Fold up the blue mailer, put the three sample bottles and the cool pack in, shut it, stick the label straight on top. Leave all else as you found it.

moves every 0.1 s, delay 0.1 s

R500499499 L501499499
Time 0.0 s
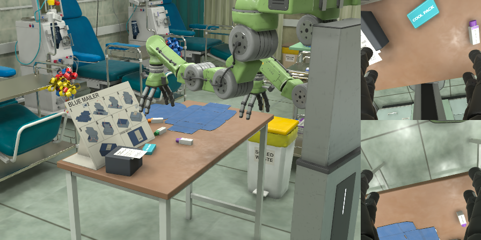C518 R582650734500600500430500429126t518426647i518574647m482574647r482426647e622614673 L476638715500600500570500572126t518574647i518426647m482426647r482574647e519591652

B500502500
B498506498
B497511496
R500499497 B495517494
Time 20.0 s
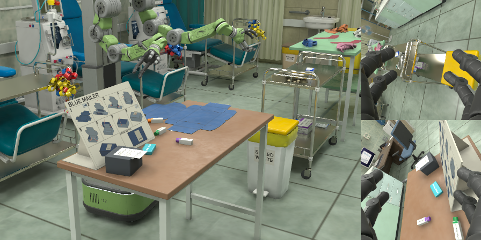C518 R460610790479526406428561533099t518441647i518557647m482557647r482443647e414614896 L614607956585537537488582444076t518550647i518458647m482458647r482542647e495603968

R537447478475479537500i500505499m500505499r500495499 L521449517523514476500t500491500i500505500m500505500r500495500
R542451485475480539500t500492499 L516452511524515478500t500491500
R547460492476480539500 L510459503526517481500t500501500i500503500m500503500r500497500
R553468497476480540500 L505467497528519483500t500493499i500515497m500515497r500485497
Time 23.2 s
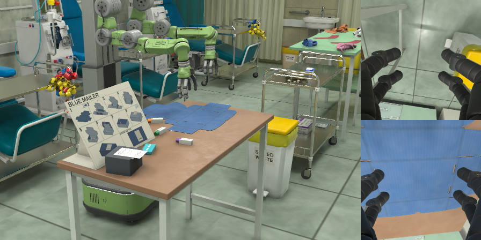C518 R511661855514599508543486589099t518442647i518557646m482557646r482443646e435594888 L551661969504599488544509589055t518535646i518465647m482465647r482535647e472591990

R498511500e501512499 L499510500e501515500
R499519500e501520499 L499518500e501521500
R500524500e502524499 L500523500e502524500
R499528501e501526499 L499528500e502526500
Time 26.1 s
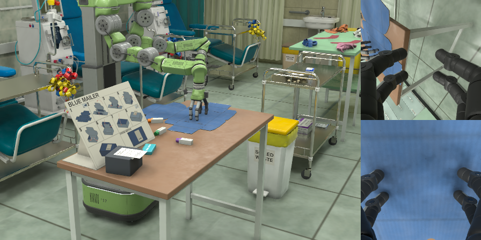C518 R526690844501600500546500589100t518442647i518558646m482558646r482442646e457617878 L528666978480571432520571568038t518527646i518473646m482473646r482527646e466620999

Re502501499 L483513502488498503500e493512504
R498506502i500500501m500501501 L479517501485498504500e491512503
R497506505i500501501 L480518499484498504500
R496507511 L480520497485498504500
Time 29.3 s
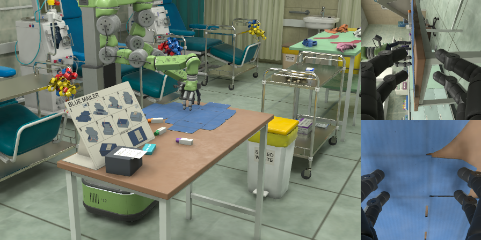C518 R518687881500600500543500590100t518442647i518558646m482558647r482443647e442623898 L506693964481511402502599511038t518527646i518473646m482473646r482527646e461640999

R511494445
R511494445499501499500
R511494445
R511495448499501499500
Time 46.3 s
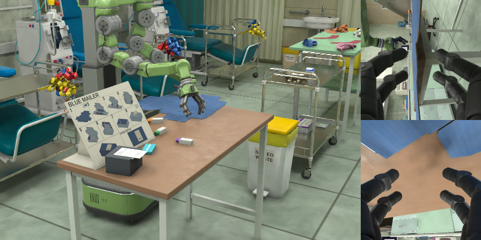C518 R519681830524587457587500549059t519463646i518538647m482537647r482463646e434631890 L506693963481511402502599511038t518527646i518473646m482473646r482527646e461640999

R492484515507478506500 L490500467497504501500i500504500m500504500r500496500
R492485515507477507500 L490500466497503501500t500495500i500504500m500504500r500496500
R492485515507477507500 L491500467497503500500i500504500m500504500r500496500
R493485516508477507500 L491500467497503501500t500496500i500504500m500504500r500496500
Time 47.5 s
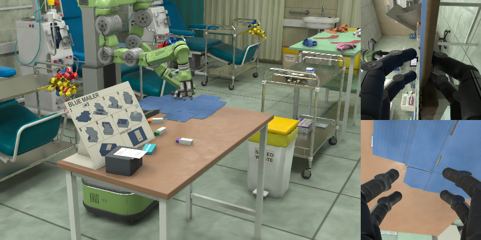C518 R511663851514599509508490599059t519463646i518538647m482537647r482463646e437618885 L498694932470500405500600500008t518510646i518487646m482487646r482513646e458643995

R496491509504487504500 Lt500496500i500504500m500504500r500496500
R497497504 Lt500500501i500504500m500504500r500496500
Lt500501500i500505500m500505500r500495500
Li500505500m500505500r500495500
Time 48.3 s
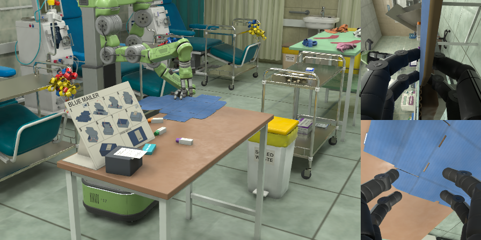C518 R510660854508598516493485599059t519463646i518538647m482537647r482463646e440613883 L498694932470500405500600500000t518507646i518493646m482493646r482507646e458643995

Lt500474484m500535475r500465476
Li500534476r500466476
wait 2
R498495494500493498500t500502500i500497500m500496500r500503500 L501489500507500515500e493496500
R498492488500487496500t500506499i500490498m500490498r500509499 L504478500515500530500
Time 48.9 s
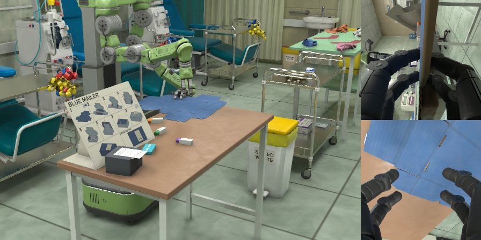C518 R510660855508598516493485599059t519463646i518538647m482537647r482463646e440613883 L498694932470500405500600500000t518506646i518494645m482493646r482506645e458643995

R498490484501485495500t500502500i500496500m500496500r500503500 L506474499518499536500
R498491484501485495500t500499500i500501500m500502500r500499500 L508475497518499536500
R499490484500485495500 L512477495517500537500
R499490484500485495500 L516480494517500538500i500533477r500469478
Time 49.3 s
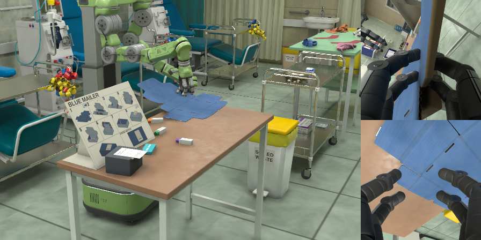C518 R510657849511598519472485595051t519466646i518533646m482532646r482467646e441612879 L501684932469509405456587523000t518507646i518494645m482492646r482504645e456637995

R499490485500485495500 L518483492518500538500e522488496
R499490485500485495500 L520485491518500537500e525492495
R498491485500485496500 L521489490518500537500
R498490484500485496500 L522493489518499538500
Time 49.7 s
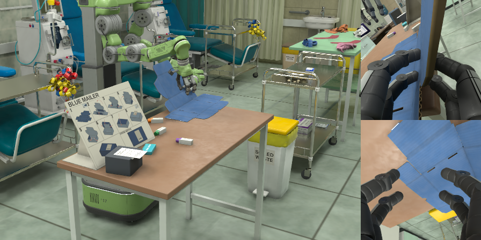C518 R510653842513597521450488586055t519464646i518535646m482535647r482464646e442610874 L508677928462514409420544540000t518507646i518494645m482492646r482504645e464632993

R499490484500485495500 L523497489519499538500
R499491485500485495500 L523500489519500537500
R498491485500485495500 L522506490519500537500
R499490485500485495500 L521511490518499537500
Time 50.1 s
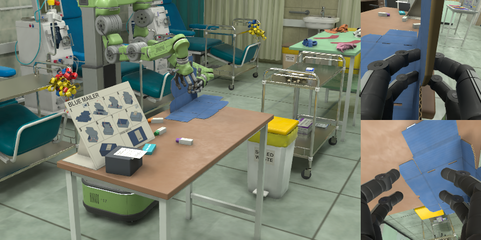C518 R509649835514596525432492573055t519464646i518536646m482535647r482464646e444607869 L518674923454515413411486544000t518507646i518494645m482492646r482504645e481627989

R499490485500485495500 L516514492516499532500
R499491485500485496500 L510514495514500525500
R498490484500485496500 L503511499509500515500
R498490486500486495500 L496507502503500503500
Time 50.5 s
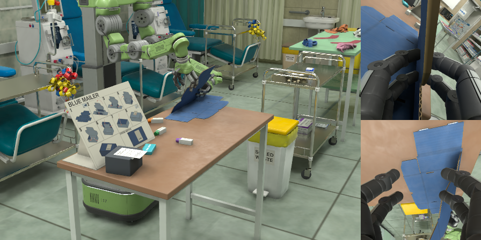C518 R509645828515595528417496555055t519464646i518536646m482535647r482464646e445603863 L527677919448512415428440536000t519506646i518494645m482492645r482505645e495628985

R498493492500492497500 L489497506494500486500r500466476
L480492510487500472500
L475492513484500466500
L474495513483501465500
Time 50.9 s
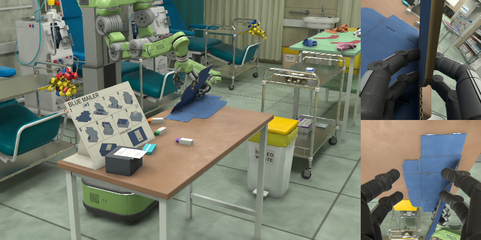C518 R509643824515594531410500544055t519464646i518536646m482535647r482464646e447600859 L524676920450514414420453539000t519506646i518494645m482493645r482506645e488630987

L475499513483501465500
L475502513483501465500
R500499501 L475505513483500465500
L476508513483500465500
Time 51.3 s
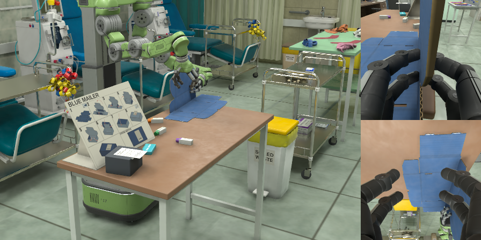C518 R509643824515594531410500544055t519464646i518536646m482535647r482464646e447601859 L514674925458516411410508544000t519506646i518494645m482493645r482506645e470636992

L477511513483501464500
L479514512482501464500
L481517510482500465500
L483519509483500465500
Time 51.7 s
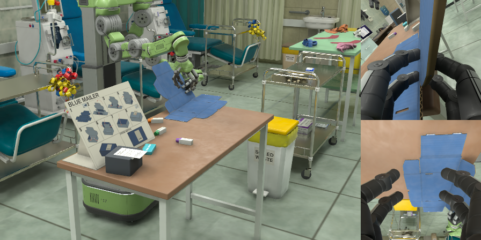C518 R509643824515594531410500544055t519464646i518536646m482535647r482464646e447600859 L505679930465513407429560535000t518506646i518494645m482493645r482506645e456641994

L486521507483500465500
L489522506483500465500
L492524504483500465500
L495522503485500468500
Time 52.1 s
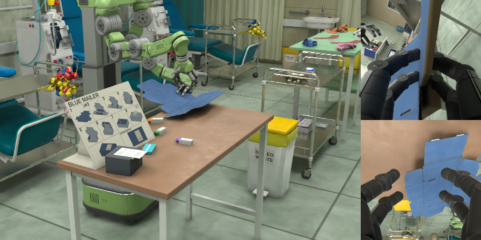C518 R509643824515594531410500544055t519464646i518536646m482535647r482464646e447601859 L500687932470505405469594515000t518506646i518494645m482493645r482506645e451647995

L497514502491500480500
L498505501496500492500
hold
hold
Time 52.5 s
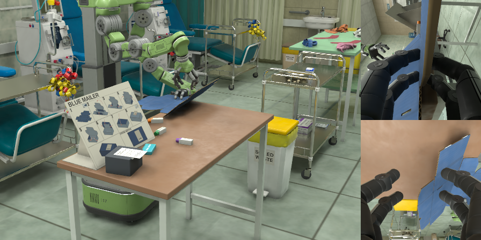C518 R509643824515594531410500544055t519464646i518536646m482535647r482464646e447601859 L498694933471500404499600500000t518506646i518494645m482493645r482506645e452651995

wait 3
L499499501
hold
R499499502
L500499501
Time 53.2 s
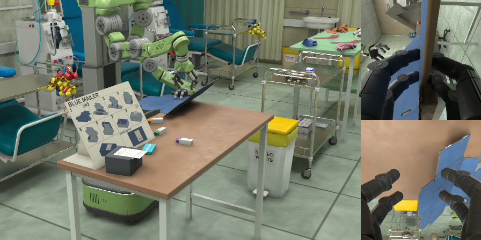C518 R509643824515594531410500544055t519464646i518536646m482535647r482464646e447600859 L498694933471500404499600500000t518506646i518494645m482493645r482506645e452651995

hold
R505503510501499501500t500505500i500495500m500495500r500505500
R515509527502499502500
R523514540502500504500m500495500
R526515544502500504500t500504500i500495500m500495500r500505500
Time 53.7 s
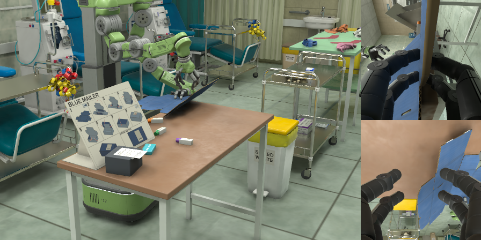C518 R512645829513594532410498543049t519467646i518533646m482533647r482467646e448601861 L498693933471500404499600500000t518506646i518494645m482493645r482506645e452651995

R525514544502500504500t500504500i500495500m500495500r500505500
R524513544502500504500t500504500i500495500m500495500
R524508545501500503500t500504500i500495500m500495500r500504500
R523502546t500504500i500495500m500495500r500504500
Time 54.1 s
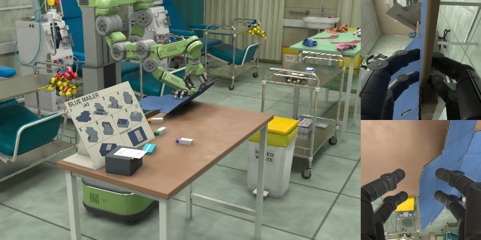C518 R523651848507594535410491543039t519472646i518527646m482527647r482472646e455604869 L498693933471500404499600500000t518506646i518494645m482493645r482506645e452651995

R519502542t500504500i500495500m500495500r500504500
R511510533t500504500i500495500m500495500r500504500
R501517523501500500500t500504500i500495500m500495500r500504500
R491518514t500504500i500495500m500495500r500504500
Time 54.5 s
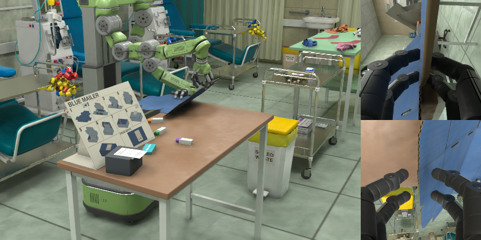C518 R531654865506594535410489543029t519477646i518522646m482522647r482477646e459606877 L498693933471500404499600500000t518506646i518494645m482493645r482506645e452651995

R488514507t500504500i500495500m500495500r500504500
R492506503t500504500i500495500m500495500r500504500
R497501501t500504500i500495500m500495500r500504500
Rt500504500i500495500m500495500r500504500
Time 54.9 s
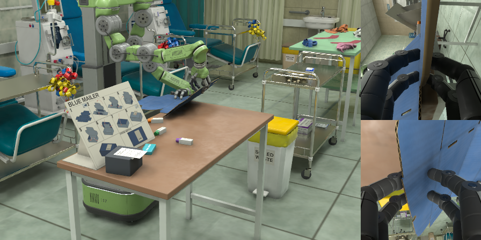C518 R528660869506593535410489543019t519482646i518516646m482516647r482481646e456612880 L498693933471500404499600500000t518506646i518494645m482493645r482506645e452651995

R499500500t500504500i500501500m500495500r500499500
R498501500t500504501i500501500m500495500
R497501501t500499501m500495500
R496501502t500498500m500495500
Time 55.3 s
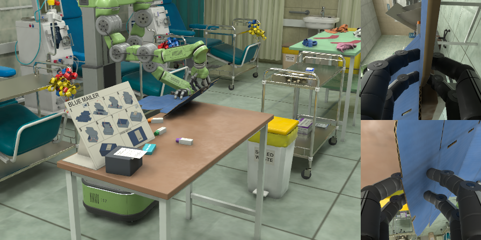C518 R528660869505593536410489543014t519486647i518516647m482510647r482480647e456612880 L498694933471500404499600500000t518506646i518494645m482493645r482506645e452651995

Rt500501500i500499500m500497500r500501500 L499499500500500499500
Rt500513495i500484494m500486493r500516495
Rt500523489i500470485m500474483r500530486
R499500500t500528484i500461475m500467475r500538478
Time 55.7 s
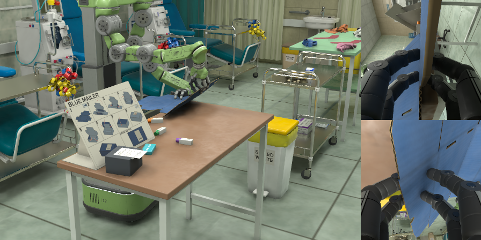C518 R528660869505593536410489543012t519487647i518516647m482505646r482482646e455612880 L498693933470500404500600500000t518506646i518494645m482493645r482506645e452651995

Rt500521488m500467475
Rt500519489i500466477r500533480
Rr500532481
Ri500467478 L498499501500500501500
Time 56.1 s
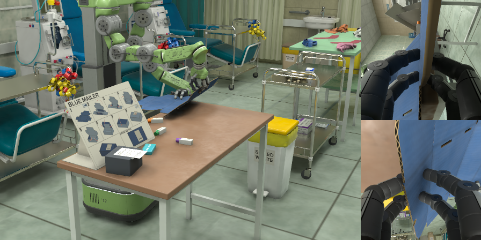C518 R528661870505593536411488543000t519494644i518510645m482503645r482487644e455612880 L498693933470500404500600500000t518506646i518494645m482493645r482506645e452651995

R501504498498500496500m500467475 L499493501504500509500
R503511496496500494500 L500486500509500519500
R503516496496500493500 L502481499512500525500
R503517497496500492500 L504480499512500526500
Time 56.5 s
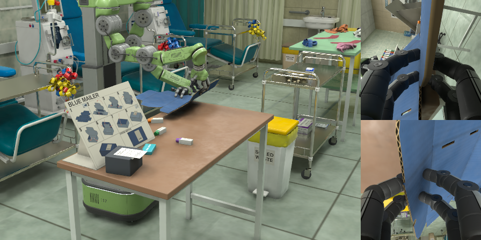C518 R529664869508594534410492543000t519494644i518510645m482503645r482487644e455615880 L499690933470503405482598509000t518506646i518494645m482493645r482506645e451650995

R501519498496500492500 L506481498512500526500
R500519499496500492500 L508482496512500526500
R499519501496500492500 L510483496512500527500
R497519502496500493500 L511485495512500526500
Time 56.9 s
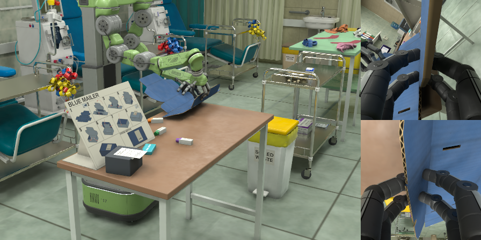C518 R530671868518594530410503543000t519494644i518509645m482503644r482488644e451623882 L502682931467509406447581526000t518506646i518494645m482493645r482506645e451645995

R496519503496500493500t500518490r500530483 L512486494513500526500
R495519503497500493500 L513488494513500526500
R491516505496500491500 L509492495509499518500
R487510507495500489500
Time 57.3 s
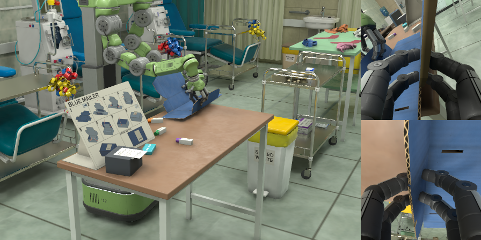C518 R529679868527593525411514543000t519494644i518508645m482502644r482488644e444631885 L507677929463513408423550539000t518506646i518494645m482493645r482506645e458641994

R484507510494500487500
R483507511493500486500i500471480
R484509510494500486500
R485512510494500486500 Lt500476486r500465475
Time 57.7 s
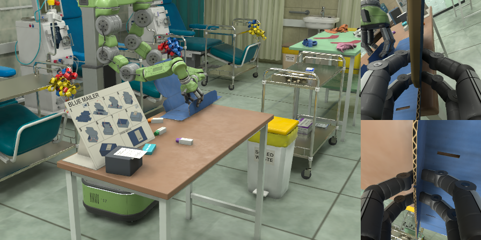C518 R524682870544588516415535540000t519493644i518506644m482502644r482489643e430642892 L507676929463514408421547539000t519506645i518493645m482493645r482506645e459640994

R488511509495500489500m500468475r500527485
R491510508497500493500
R499504504502501501500
R506498500506501509500t499520489i500474481m500467474r500526486
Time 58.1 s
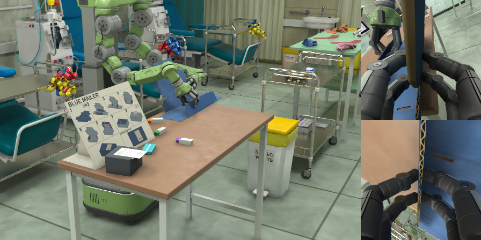C518 R520684872557582510421550537000t519493644i518505644m482503644r482490642e417648898 L507676929463513408421547539000t519505645i518493645m482493645r482506645e459640994

R512493497508500514500
R515492496509500516500
R516491495509501517500
R516490494508501517500
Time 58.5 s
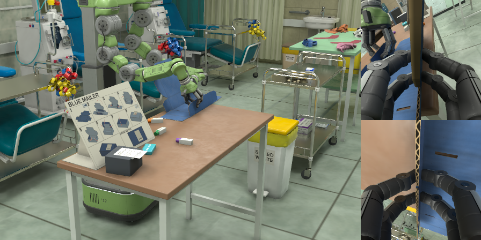C518 R525682870539590519414529541000t518493644i518506644m482503644r482490643e430642892 L507676929463513408421547539000t519506645i518493645m482493645r482506645e459640994

R510492496505500512500
R504495499502500505500
R499498501
hold
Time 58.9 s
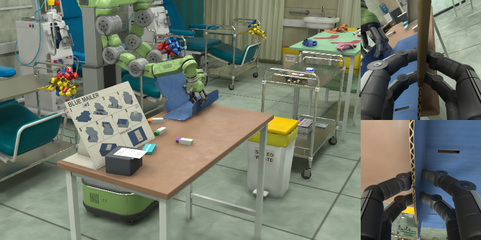C518 R528680868527593525411514542000t518493644i518506644m482502644r482490643e443633886 L507677929463514408421547539000t519506646i518494645m482493645r482505645e459641994

hold
L499500500
R500503501499501500500
R499506501498501501500t500519490i500472480m500467474r500526486
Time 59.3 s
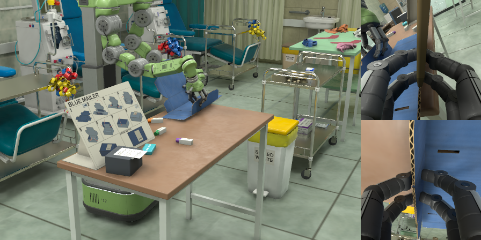C518 R528680869527593525411514542000t518493644i518506644m482502644r482490643e442633886 L507677929463513408421548539000t519506646i518494645m482493645r482505645e458641994

R499508501
R499508501498500501500
R499507501497500501500
R499508501497501501500
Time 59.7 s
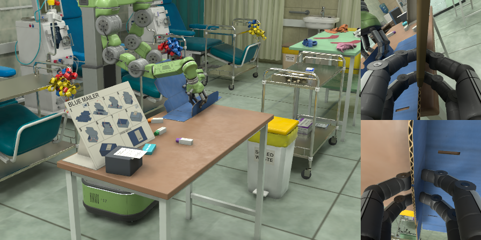C518 R528682868526594523410514542000t519493644i518506644m482502643r482489643e443634886 L507677929463514408421548539000t519506646i518494645m482493645r482505645e458641994

Rm500469476
R498508501
R498508501499500502500
hold
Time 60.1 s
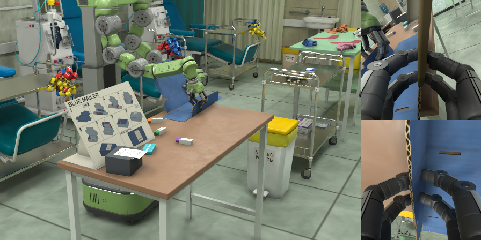C518 R528683868526594522411515542000t519493644i518506644m482502643r482489643e443634887 L507677929463513408421548539000t519506646i518494645m482493645r482505645e459641994

hold
Lt500479488i500531480m500531480r500470479
R498510501 Lt500491496i500514493m500514493r500486493
R498511501 Lt500501500i500500501m500500501r500500501
R497511501t500521487m500471480r500530483 Lt500501500i500499500m500499500r500501500
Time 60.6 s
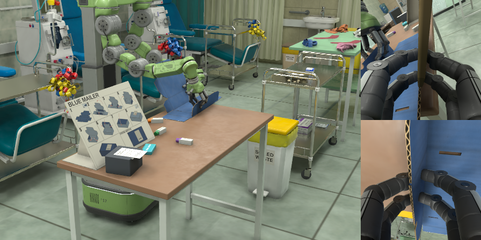C518 R529683868526594522411515542000t519493644i518506644m482502643r482488643e443634887 L507677929463514408421548539000t519506646i518493646m482492646r482506645e459641994

Lt500502500i500499500m500499500r500501500
Lt500501499i500498499m500498499r500501499
R497512501 Lt500504499i500496499m500496499r500504499
Lt500511500i500488500m500488500r500512500
Lt500512501r500514501
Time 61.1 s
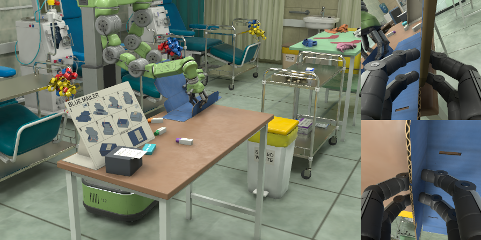C518 R529683868526594522411515542000t519493644i518506644m482502643r482489643e443634887 L507677929463514408421548539003t519510646i518490645m482490646r482509646e459641994

Lt500508501i500491501m500492501r500510501
hold
hold
hold
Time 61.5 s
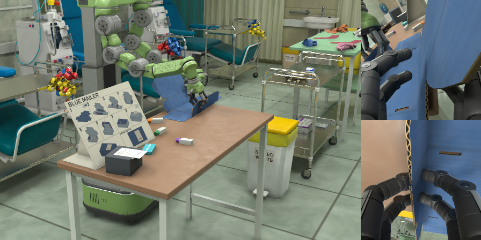C518 R529683868526594522411515542000t519493644i518506644m482502643r482489643e443634887 L507677929463514408421548539026t518521647i518479646m482479646r482521646e459641994

hold
L501500500
L504498510502501500500
L509495524503501499500
L512494531504501499500
L512493532504501499500
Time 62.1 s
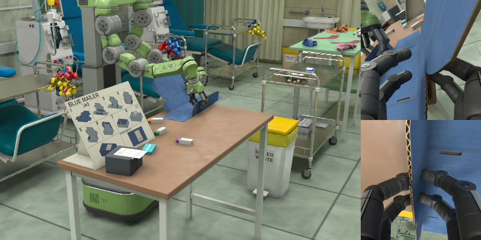C518 R529683868526594522411515542000t519493644i518506644m482502643r482489643e443634887 L509675936463517409422547541026t518521647i518479646m482479646r482521646e460640995

L512493532505501499500
L513493532505502498500
L513493532505502498500
Re499505502 L512494531505502499500e520477509
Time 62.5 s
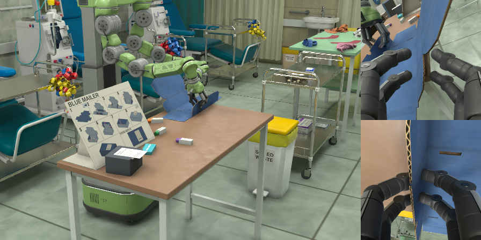C518 R529683868526594522411515542000t519493644i518506644m482502643r482489643e443634887 L515673949462524411423546545026t518521647i518479646m482479646r482521646e465635997

Re499506502 L508496521e515480507
hold
hold
L500499499
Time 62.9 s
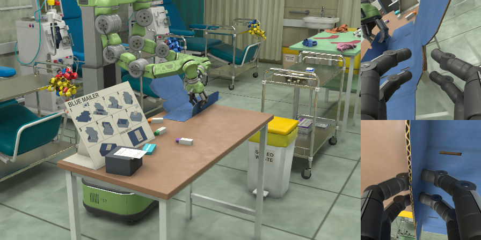C518 R529683868526594522411515542000t519493644i518506644m482502643r482489643e443634887 L517672957461527412424545547026t518521647i518479646m482479646r482521646e471628999

hold
L500500500500501499500t500498500i500501500m500501500r500499500
L498506502498507487500t500495500i500504500m500505500r500495500
L497513504496515472500t500495500
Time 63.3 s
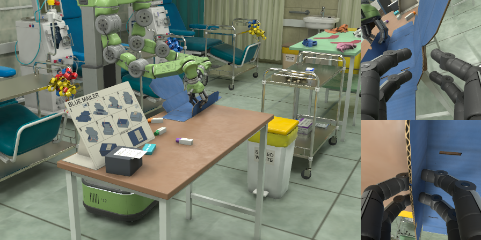C518 R529683868526594522411515542000t519493644i518506644m482502643r482489643e443634887 L517672957460527413426547549025t518520647i518479646m482480646r482521646e471628999

L497517506494519463500t500495500i500504500m500505500
L496518506494521461500t500495500i500504500m500505500r500495500
L495518507494521461500t500495500i500504500m500505500r500495500e492507497
L495517506494521462500t500495500i500504500m500505500e487507497
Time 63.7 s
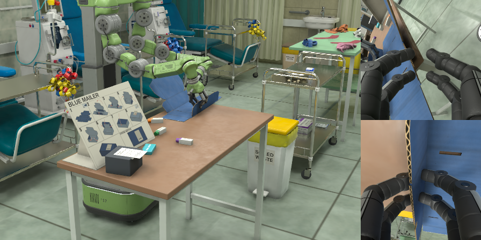C518 R529683868526594522411515542000t519493644i518506644m482502643r482489643e443634887 L516679960455543422476579557013t519513647i518484646m482486647r482515646e471631999

Re498502503 L491514492497516469500t500495500i500504500m500505500r500495500e478512493
Re498500503 L487509475500510477500t500495500i500504500m500505500r500495500e468516490
L491504467500506485500t500495500i500504500m500505500r500495500
L501499467498505491500t500496500i500504500m500505500r500495500
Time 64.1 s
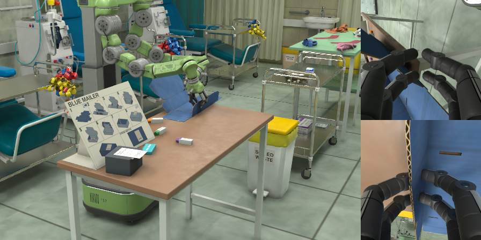C518 R529683868526594522411515542000t519493644i518506644m482502643r482489643e443634887 L512685955461558429522581554003t519507647i518489646m482491647r482510647e462636997

L514493469496506497500i500504500m500504500r500495500
L523489471495507501500i500505500
L521488468496505502500i500505500
R498513501 L512488463t500494497i500508497m500508496r500491496
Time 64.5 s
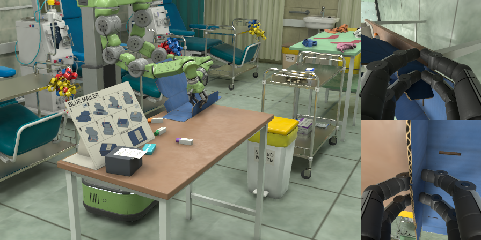C518 R529683868526594522411515542000t519493644i518506644m482502643r482489643e443634887 L518682942456556429530583547000t519505647i518492647m482494647r482507648e468637993

R497513501 L501491460t500495498i500505497m500506497r500493497
L495492460
R497512501 L488497466i500504498m500506498r500493497
L481503473i500503499
